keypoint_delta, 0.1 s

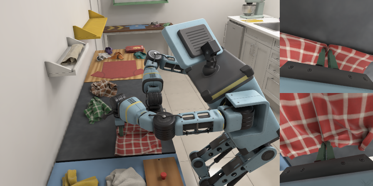R 50 786 1034, -2 100 -1, -7 1 100, 6. L -136 786 1021, 0 100 0, -7 0 100, 11. Base. Camera 1600, -2 46 89, 100 4 0

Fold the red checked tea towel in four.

R500504500500500506500500497 L500505500500500496500500504 B500500500
